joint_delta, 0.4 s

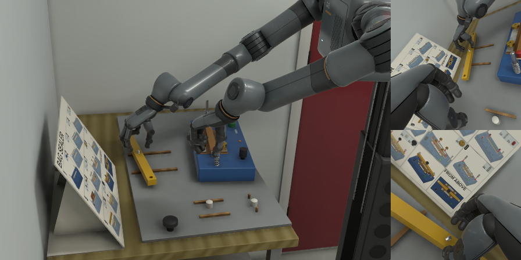R joints 50 14 -59 50 30 -41 37, 707 -25 73, -1 0 -100, 95 30 0, 41, tips 17 18 124, 26 75 125, 6 75 125, -13 40 66. L joints 61 94 -93 127 51 -22 36, 499 251 208, 0 0 -100, -82 57 0, 28, tips 17 -24 124, 26 -69 124, 6 -69 124, -13 -40 67. Torso joints 850. Base. Camera 591 1430 840, -4 -90 -44, -100 3 3

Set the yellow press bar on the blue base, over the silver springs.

R502489496476500514497501t500500500i500501500r500501499 L500500500500500500500499t500501500i500500500m500500500r500500500 B500500500
